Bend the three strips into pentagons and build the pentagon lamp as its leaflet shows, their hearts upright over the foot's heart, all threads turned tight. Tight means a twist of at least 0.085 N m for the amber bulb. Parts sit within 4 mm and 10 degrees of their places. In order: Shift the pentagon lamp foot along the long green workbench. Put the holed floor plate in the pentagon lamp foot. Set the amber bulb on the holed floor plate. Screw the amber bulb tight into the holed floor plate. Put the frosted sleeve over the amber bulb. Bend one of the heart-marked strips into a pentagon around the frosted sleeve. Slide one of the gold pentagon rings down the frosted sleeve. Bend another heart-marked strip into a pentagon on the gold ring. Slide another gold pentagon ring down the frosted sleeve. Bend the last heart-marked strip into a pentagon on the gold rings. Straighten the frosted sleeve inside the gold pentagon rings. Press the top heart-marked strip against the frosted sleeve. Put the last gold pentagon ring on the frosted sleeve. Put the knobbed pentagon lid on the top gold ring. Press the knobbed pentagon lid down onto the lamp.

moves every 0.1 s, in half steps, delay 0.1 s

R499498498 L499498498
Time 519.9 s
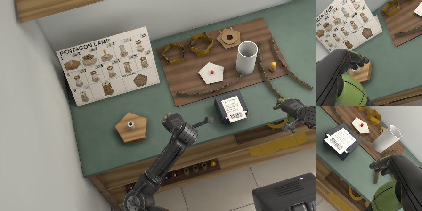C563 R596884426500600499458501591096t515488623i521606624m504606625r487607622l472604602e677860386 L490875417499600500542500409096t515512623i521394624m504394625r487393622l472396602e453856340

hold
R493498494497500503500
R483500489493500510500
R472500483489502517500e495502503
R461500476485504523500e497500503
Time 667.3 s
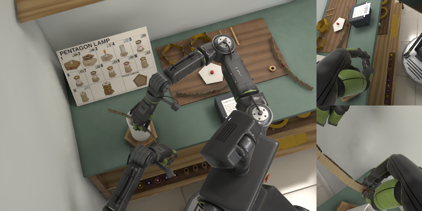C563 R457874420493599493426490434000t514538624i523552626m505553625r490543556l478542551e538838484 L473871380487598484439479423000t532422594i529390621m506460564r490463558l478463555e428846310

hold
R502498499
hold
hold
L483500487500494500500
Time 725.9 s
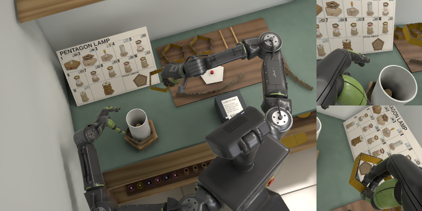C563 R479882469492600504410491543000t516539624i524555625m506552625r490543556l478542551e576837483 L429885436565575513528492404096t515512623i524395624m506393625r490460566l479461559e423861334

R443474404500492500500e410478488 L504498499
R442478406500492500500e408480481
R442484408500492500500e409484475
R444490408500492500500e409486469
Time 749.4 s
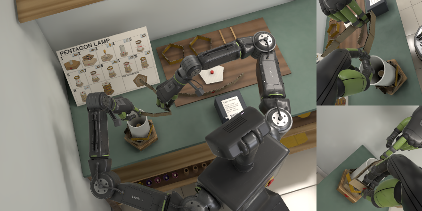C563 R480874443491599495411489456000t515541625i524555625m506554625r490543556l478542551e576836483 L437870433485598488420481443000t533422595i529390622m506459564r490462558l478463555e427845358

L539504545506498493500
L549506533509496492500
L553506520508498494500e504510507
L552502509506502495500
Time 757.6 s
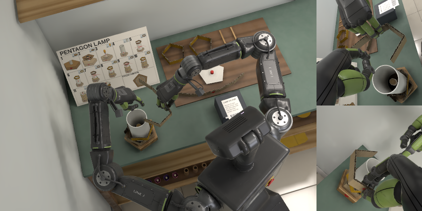C563 R480874442491599495411489456000t515540624i524554626m507554625r490543556l478542551e576836483 L441861436488599491420485442000t533422595i529390621m506459564r490462558l478463555e429841361

hold
hold
L501498498
hold
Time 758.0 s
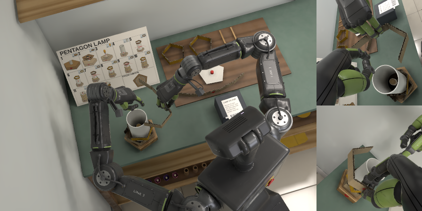C563 R480874442491599495411489456000t515540624i524554626m507554625r490543556l478542551e576836483 L441861436488599491420485442000t533422595i529390621m506459564r490462558l478463555e429841361

hold
hold
L482494518496486505500
L468492538493472508500
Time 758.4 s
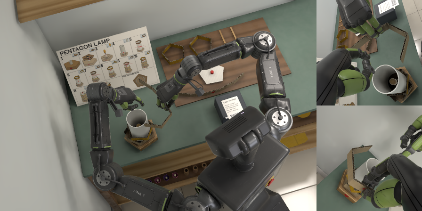C563 R480874442491599495411489456000t515540624i524554626m507554625r490543556l478542551e576836483 L439860437487599489423483439000t533422595i529390621m506459564r490462558l478463555e429840363

L481494551496468507500
L503496559499468504500
L526496568499468502500
L539496572499470502500
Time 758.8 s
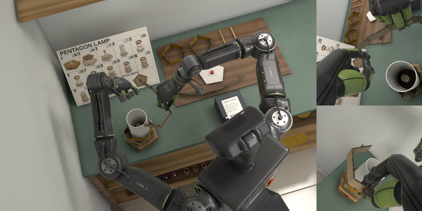C563 R480874443491599495411490456000t515540624i524554626m507554625r490543556l478542551e576836483 L438860450488598483440479423000t533422595i529390621m506459564r490462558l478463555e436835373

L545498574501470502500e548478558
L544502571501472502500e551480555
L534512554502480501500
L521526533502486501500
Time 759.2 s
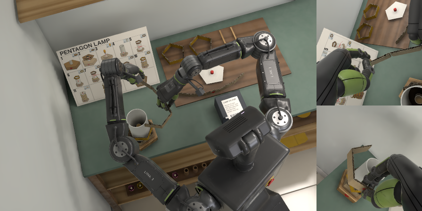C563 R480874443491599495411489456000t515540624i524554626m507554625r490543556l478542551e576836483 L448861465490598480456478413000t533422595i529390621m506459564r490462558l478463555e446832384

L509542513
L502544501
L501528496
hold
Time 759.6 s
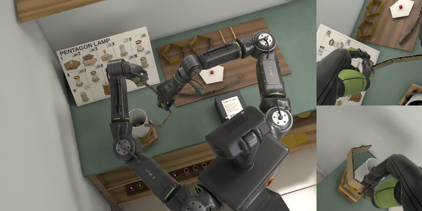C563 R480874443491599495411489456000t515540624i524554626m507554625r490543556l478542551e576836483 L448870467491598480459478411000t533422595i529390621m506459564r490462558l478463555e445837384

hold
hold
L486496485
L468496474502502499500
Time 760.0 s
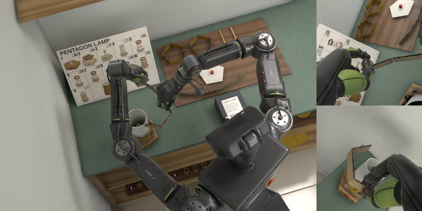C563 R480874443491599495411489456000t515540624i524554626m507554625r490543556l478542551e576836483 L448869467490598481459478411000t533422595i529390621m506459564r490462558l478463555e444837383

Rt502517494i498492497m498490495 L456498460502506499500
L452498450501510498500
L454498445500516500500
L461498442500518500500e470500462
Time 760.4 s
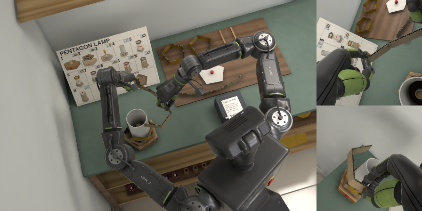C563 R480874443491599495411489456000t514540625i524554626m505554625r490543556l478542551e576836483 L436869456489598483450480416000t533422595i529390621m506459564r490462558l478463555e437839375

Rm500492496 L468498438498522499500
L474498438500524500500
L483498439500526500500
L490500441500528500500
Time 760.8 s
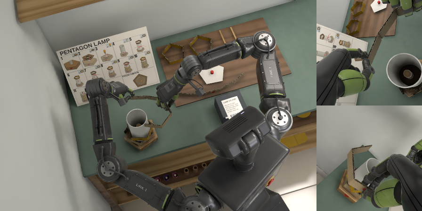C563 R480874442491599495411489456000t514540625i524554626m505554625r490543556l478542551e576836483 L431869445486598485438479425000t533422595i529390621m506459564r490462558l478463555e431841365

L501500442498530499500
L509500442498530499500
L519500443501524498500
L528500441501514498500
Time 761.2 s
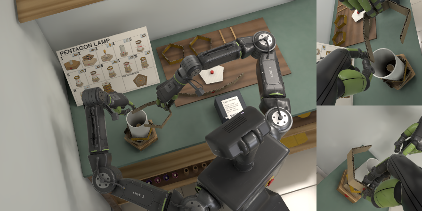C563 R480874443491599495411489456000t514540625i524554626m505554625r490543556l478542551e576836483 L433870432484598488423480439000t533422595i529390621m506459564r490462558l478463555e426844357

L538500442498506499500
L546502445498502499500
L551502455501500496500e489510459
L552502465502500494500e493508469
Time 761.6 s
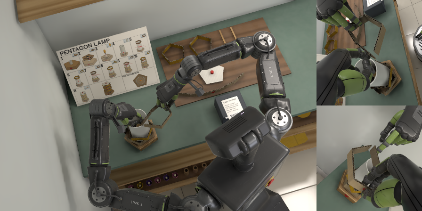C563 R480874442491599495411489456000t514540625i524554626m505554625r490543556l478542551e576836483 L442870421484598489421480442000t533422595i529390621m506459564r490462558l478463555e423847346

L551502482502500492500e496508484
L552504494504500493500
L546504505504500493500
L544502515504500493500
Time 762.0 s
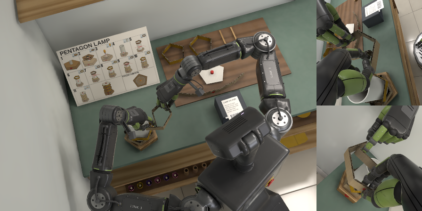C563 R480874442491599495411489456000t514540625i524554626m505554625r490543556l478542551e576836483 L452872420489599492420486441000t533422595i529390621m506459564r490462558l478463555e423849344

L539502522504500493500
L534502527
L520500516502500499500
L509498505
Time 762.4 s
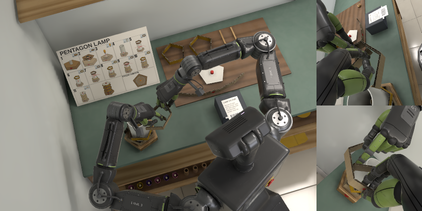C563 R480874443491599495411489456000t514540625i524554626m505554625r490543556l478542551e576836483 L459872425492599493420489441000t533422595i529390621m506459564r490462558l478463555e424850349

hold
Ri498491496
hold
L501498502
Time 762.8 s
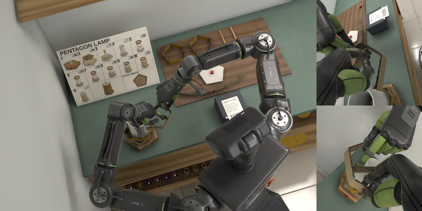C563 R480874442491599495411489456000t514540625i524554625m505554625r490543556l478542551e576836483 L459872425492599494420490441000t533422595i529390621m506459564r490462558l478463555e424850349

L503498505
L505498506
L507498506
L506498508
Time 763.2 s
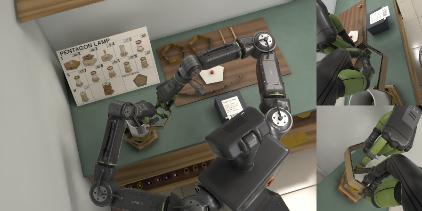C563 R480874443491599495411489456000t514540625i524554625m505554625r490543556l478542551e576836483 L460872426492599494420490441000t533422595i529390622m506459564r490462558l478463555e424850350

L504498507
L501498496
R501498496 L500498492
Li498498499
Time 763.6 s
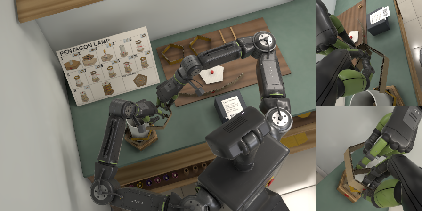C563 R480874443491599495411489456000t514539625i524553625m505554625r490543556l478542551e576836483 L460872426492599494420490441000t533422595i529391622m506459564r490462558l478463555e425850351

Li499498499
hold
Li499498499
L501498498500498500500
Li499498499
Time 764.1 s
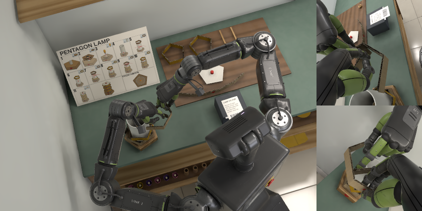C563 R480874443491599495411489456000t514539625i524553625m505554625r490543556l478542551e576836483 L460872426492599494420490441000t533422595i529391621m506459564r490462558l478463555e424850350

hold
Li499498499
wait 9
Li499499500
hold
Li499498500
hold
hold
hold
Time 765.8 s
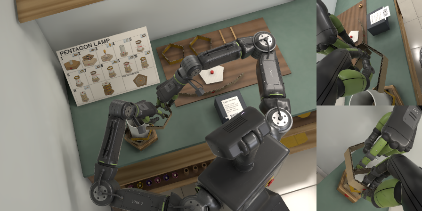C563 R480874443491599495411489456000t514539625i524553625m505554625r490543556l478542551e576836483 L460872426492599494420490441000t533422595i529390622m506459564r490462558l478463555e424850350

Li499497499
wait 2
Li499497498
Li499496498
Li499497498
Li499498499
hold
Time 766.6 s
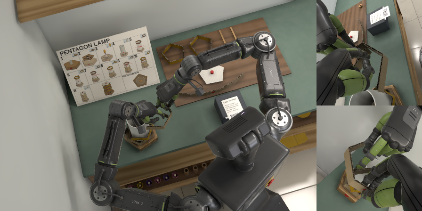C563 R480874443491599495411489456000t514539625i524553625m505554625r490543556l478542551e576836483 L460872426492599494420490441000t533422595i529390621m506459564r490462558l478463555e424850350

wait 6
Li499498500
hold
hold
Li499498499
Rt503519493i498491496m500493497 Li499497498
hold
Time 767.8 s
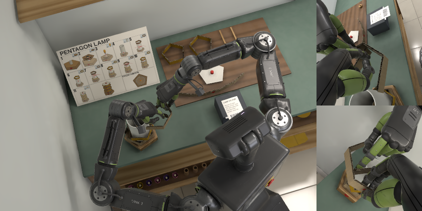C563 R480874443491599495411489456000t514539625i524553625m505554625r490543556l478542551e576836483 L460872426492599494420490441000t533422595i529390621m506459564r490462558l478463555e424850350

Li499498499
hold
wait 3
Li498498500
hold
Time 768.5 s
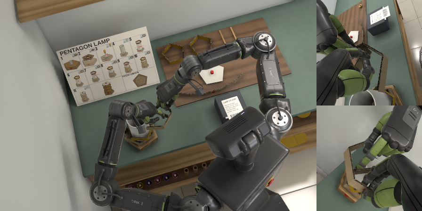C563 R480874443491599495411489456000t514539625i524553625m505554625r490543556l478542551e576836483 L460872426492599494420490441000t533422595i529390622m506459564r490462558l478463555e424850350

hold
Li498497499
L500496500
L494490500i498497498
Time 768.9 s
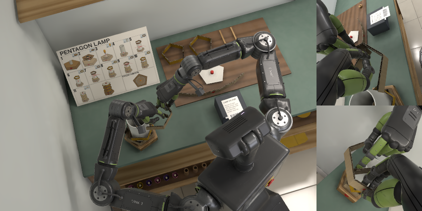C563 R480874443491599495411489456000t514539625i524553625m505554625r490543556l478542551e576836483 L460872426492599494420490441000t533422595i529390622m506459564r490462558l478463555e424850350

L488480499
L483468495i499497498
L472460488499500502500i500500499
L453456476496500505500i501502501
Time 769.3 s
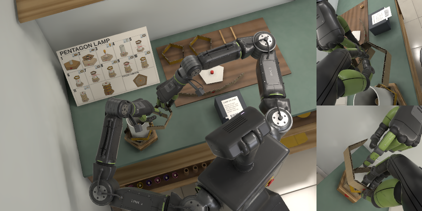C563 R480874442491599495411489456000t514539625i524553625m506554626r490543556l478542551e576836483 L456867425491599494420489441000t533422595i527387620m506459564r490462558l478463555e424847350

L444456471495500509500i501503501
L466474480i501502501
L490490491498500501500
hold
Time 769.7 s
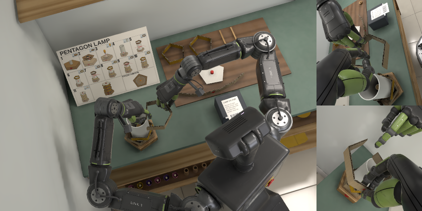C563 R480874442491599495411489456000t514539625i524553625m506554626r490543556l478542551e576836483 L448861421488599491421485441000t533422595i528390621m506459564r490462558l478463555e424844348

hold
hold
hold
Lt500501501
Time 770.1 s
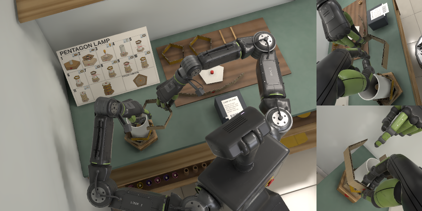C563 R480874443491599495411489456000t514539625i524553625m506554626r490543556l478542551e576836483 L448861421488599491421485441000t533422595i529390621m506459564r490462558l478463555e424844348

Lt499514514i499501501m500502510r500500501
Lt495538528i497502502m499493537r500500502
Lt489574529i496504503m500465556r500500503l500499502
Lt487571517i496503502m502441548r500498506l501499503
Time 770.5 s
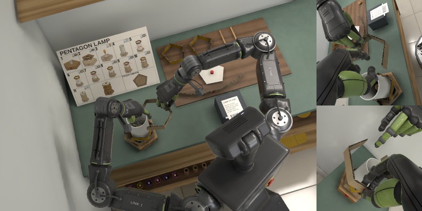C563 R480874443491599495411489456000t514539625i524553625m506554626r490543556l478542551e576836483 L448861421488599491421485441018t529456622i526392623m504454601r490462560l478463555e424844348

Lt487555502m504446526
Lt491527496m499467506
Lm499483500l500500501
Lr500500501
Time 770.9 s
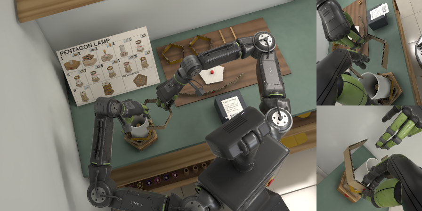C563 R480874443491599495411489456000t514539625i524553625m506554626r490543556l478542551e576836483 L448861421488599491421485441096t515510624i524394624m507398626r490460565l479462558e424844348

Ll500499501
Rt503519493m500492496 Lt500501500
Ll501499501
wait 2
L504486499498480493500t500488502i500517502m500512500
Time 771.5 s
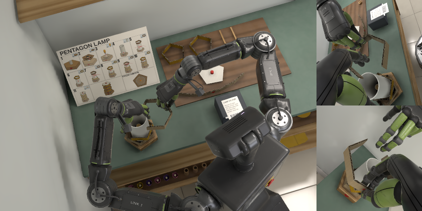C563 R480874443491599495411489456000t515539625i524553625m506554626r490543556l478542551e576836483 L448861421488599491421485441096t515512623i524394624m506394626r490460566l479461559e424844348

L508474500496462486500t500486502
L515472498495456482500t500486501i500514501m500511500
L524480497497454482500i500510500m500511500
L528490496499454481500i500510500m500511500e493500467
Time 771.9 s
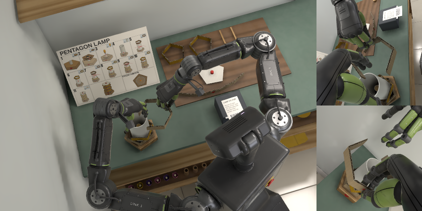C563 R480874443491599495411489456000t515539625i524553625m506554626r490543556l478542551e576836483 L451856421502599486438490422076t515499625i523411626m506406626r490460566l479461559e423843345

L528498496499454481500i500510500m500512500
L529506494501456482500t500499498i500511500m500512500
L529512494503456482500t500492499i500512499m500512499
L525520493504454480500t500489500i500512500m500513500
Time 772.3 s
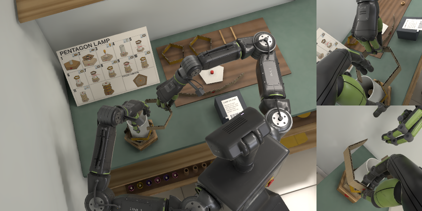C563 R480874442491599495411489456000t515539625i524553625m506554626r490543556l478542551e576837483 L458857421519598491467498406058t515495625i524424626m506421626r490460566l479461559e422845337

L521522494506454481500t500489500i500506500m500511500
L514526494507456483500t500489500i500504500m500505500
L510528495508458486500t500489500m500503500
L507518496507474490500t500493500
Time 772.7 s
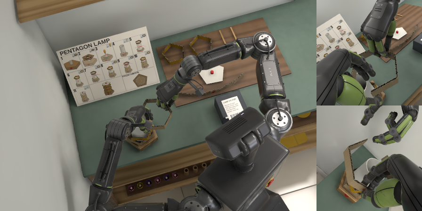C563 R480874442491599495411489456000t515539625i524553625m506554626r490543556l478542551e576837483 L462862420533594504500504400034t515482625i524433626m506433625r490460566l479461559e421849326

Lt500499499i500502499m500502499r500499499l500500499
Lt500496500i501500500m500501500r500499500l500500501
Lt500497500i500501500m500501500l500500499
Lm500501500r500500499
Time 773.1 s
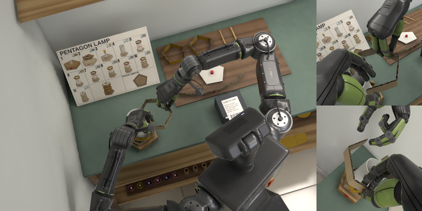C563 R480874442491599495411489456000t515539625i524553625m506554626r490543556l478542551e576837483 L462864420536593509508507401027t515476624i524434625m506434625r490459565l479461559e421850325

Lt500498500i500499500m500499500r500500501l500500501
L501508498498500501500i500499500l500500501
L498526499r500500501
L498534501498498499500t500495500i500505500m500505500
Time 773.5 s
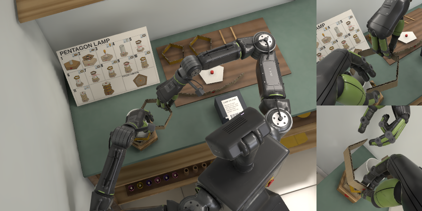C563 R480874442491599495411489456000t515539625i524553625m506554626r490543556l478542551e576837483 L462867420535593508508506400025t515473624i524434625m506433625r490459566l478461560e421851325

L500528500
L502518499t500495500i500505500m500505500
Lt500495500i500505500m500505500
Li500505500m500505500
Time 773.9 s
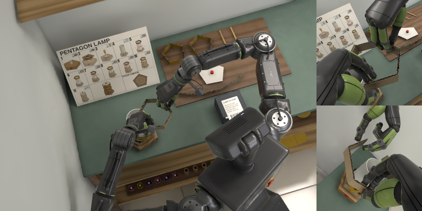C563 R480874442491599495411489456000t515539625i524553625m506554626r490543556l478542551e576837483 L462871421536593508509505401015t515468624i524439625m506439625r490460566l478461560e421853324

Lt500496500i500505500m500505500
Lt499495500i500505500m500505500
Li500505500m500505500
Lt500495500i500505500m500505500
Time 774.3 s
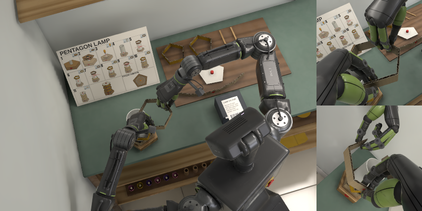C563 R480874442491599495411489456000t515539625i524553625m506554626r490543556l478542551e576837483 L462871421536593508509505401004t515463625i524445626m506445626r490460566l478461560e421853324

Lt500498499i499501499m500501499
Lt501492497i499503498m500503498r500500498l500500499
Lt502486494i498505497m500505496r500500497l501500497
Lt502485495i498506498m500506497
